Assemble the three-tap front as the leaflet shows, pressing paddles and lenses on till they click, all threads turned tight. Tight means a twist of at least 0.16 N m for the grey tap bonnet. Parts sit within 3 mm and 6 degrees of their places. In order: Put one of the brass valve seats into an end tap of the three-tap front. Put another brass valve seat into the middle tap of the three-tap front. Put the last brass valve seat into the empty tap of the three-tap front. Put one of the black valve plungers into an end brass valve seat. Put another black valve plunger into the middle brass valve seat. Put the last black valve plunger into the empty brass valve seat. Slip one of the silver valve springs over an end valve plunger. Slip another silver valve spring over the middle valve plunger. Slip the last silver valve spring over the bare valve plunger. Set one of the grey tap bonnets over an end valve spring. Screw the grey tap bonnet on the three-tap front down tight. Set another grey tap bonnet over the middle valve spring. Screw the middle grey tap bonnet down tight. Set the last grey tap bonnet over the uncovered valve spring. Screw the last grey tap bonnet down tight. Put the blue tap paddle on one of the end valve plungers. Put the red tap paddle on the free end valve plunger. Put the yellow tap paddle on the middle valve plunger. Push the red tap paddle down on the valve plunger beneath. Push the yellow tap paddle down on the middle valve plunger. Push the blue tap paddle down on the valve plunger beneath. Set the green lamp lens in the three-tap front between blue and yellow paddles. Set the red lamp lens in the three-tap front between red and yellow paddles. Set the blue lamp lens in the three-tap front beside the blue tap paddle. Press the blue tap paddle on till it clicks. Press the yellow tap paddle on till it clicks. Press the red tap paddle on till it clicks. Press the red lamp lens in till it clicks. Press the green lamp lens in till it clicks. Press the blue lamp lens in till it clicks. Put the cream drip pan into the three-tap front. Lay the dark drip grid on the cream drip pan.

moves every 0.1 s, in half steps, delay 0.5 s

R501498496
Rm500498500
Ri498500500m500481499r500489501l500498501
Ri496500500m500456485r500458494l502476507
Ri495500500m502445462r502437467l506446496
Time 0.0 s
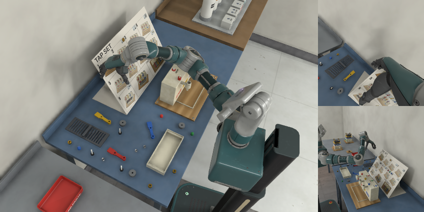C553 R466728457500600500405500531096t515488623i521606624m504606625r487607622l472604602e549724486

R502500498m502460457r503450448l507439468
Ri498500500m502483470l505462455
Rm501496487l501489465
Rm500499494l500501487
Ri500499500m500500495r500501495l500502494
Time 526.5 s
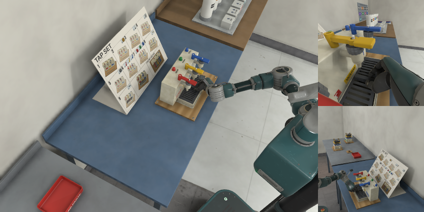C553 R573793505448580531549498587005t515532624i516560626m506545562r490543556l478541551e664737475

R558462468t500488500i500512500m500500502l500500502
R568464462t500488500i500511500m500500502r500500502
R570464461i500507500m500500502r500500502
R564466463m500500502r500500502l500500502
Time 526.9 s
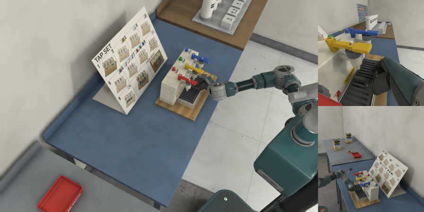C553 R575789504448580531549498587012t515528624i515566625m507543569r490541561l478540555e666736475

R557468468r500500502
R543474473
R531480480r500499501
R517490489r500499501
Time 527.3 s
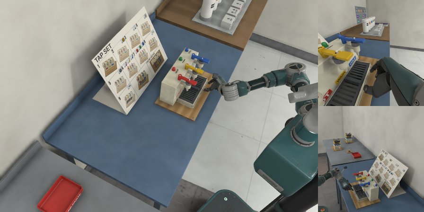C553 R588782497448580531549498587029t515516624i515578625m507544572r490541563l478540558e677731475

R505496495
hold
hold
hold
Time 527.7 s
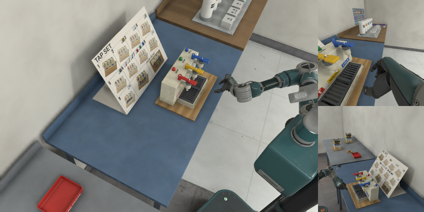C553 R599776491448580531549498587032t515514624i515579625m507544574r490541565l478540559e688727473

R491512502e493500503
R482526508e484502507
R468544515498498502500e474518504
R459558519e468526505
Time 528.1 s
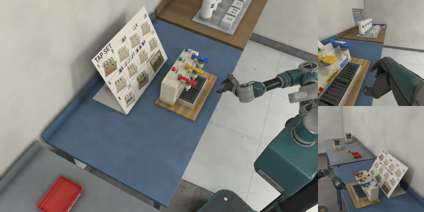C553 R600775490448580531549498587032t515514624i515579625m507544574r490540566l478540559e690726472

R456566521498498502500
R454564520
R457558519
R462548516
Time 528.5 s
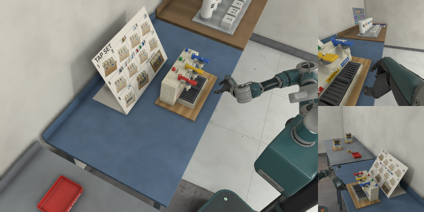C553 R596780493448580530549499587032t515514624i515579625m507544574r490540566l478540559e687728473

R473534510
R484518507
R491506502
R494500501
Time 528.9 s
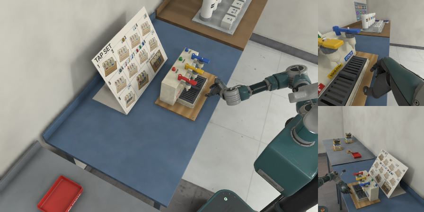C553 R587794498447580529548500588032t515514624i515579625m507544574r490540566l478540559e677735474

R494498501
R494498501
hold
R498498500
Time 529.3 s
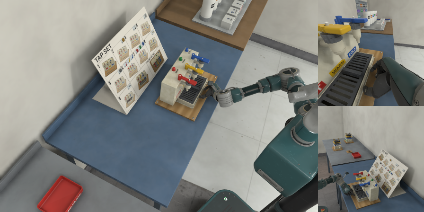C553 R582799500447580529548500588032t515514624i515579625m507544574r490540566l478540559e673738473

R498498500
hold
hold
hold
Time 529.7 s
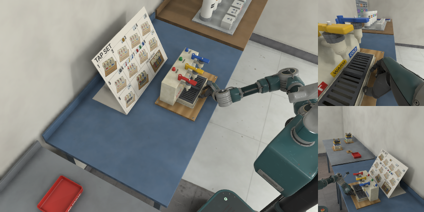C553 R581799500447580529548500588032t515514624i515579625m507544574r490540566l478540559e672738473

R506496493e505490503
R515490489
R526478485
R533468481t500497500i500503500
R538456478t500492500i500509500
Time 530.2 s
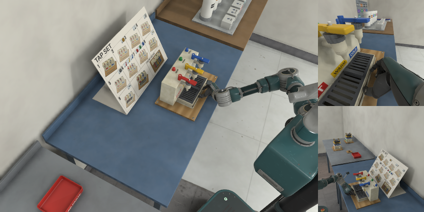C553 R581799501447580529548500588032t515514624i515579625m507544574r490540566l478540559e672738474

R538448478t500491500i500510500
R538444478
R536444477
R536444477e542464497
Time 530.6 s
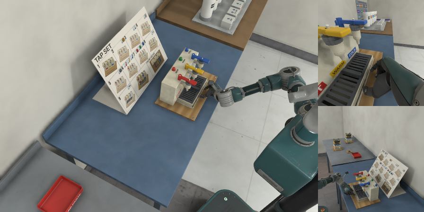C553 R584797499447580529548500588032t515514624i515579625m507544574r490540566l478540559e675736474

R535444479
R531454482
R522466486
R510482492
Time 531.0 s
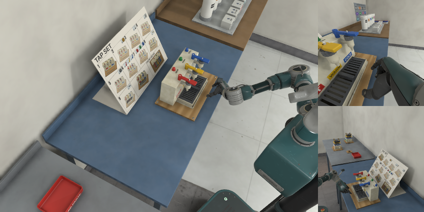C553 R592787495447580529548500588046t515506624i515589625m507544574r490540566l478540559e683731473

R501492494500498500500
hold
hold
R500500498
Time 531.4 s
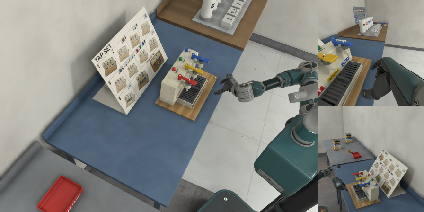C553 R600775490447580529548500588047t515505624i515590625m507544574r490540566l478540559e692724472

hold
hold
hold
hold
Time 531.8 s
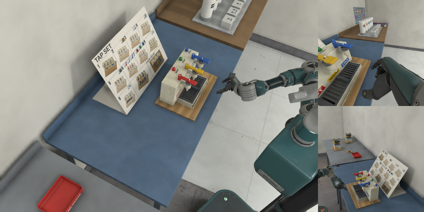C553 R601773490447580528547500588047t515505624i515590625m507544574r490540566l478540559e693724472

hold
hold
hold
hold
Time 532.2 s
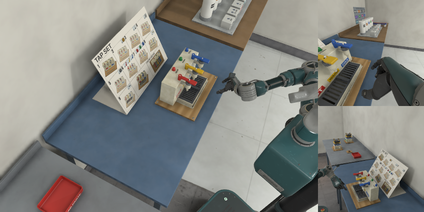C553 R601773490447580528547500588047t515505624i515590625m507544574r490540566l478540559e693724472

hold
hold
hold
hold
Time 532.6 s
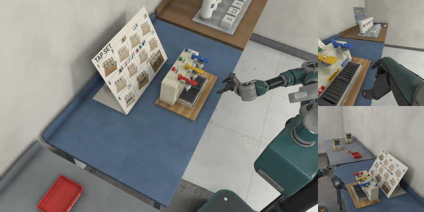C553 R601774490447580528547500588047t515505624i515590625m507544574r490540566l478540559e693724472

done
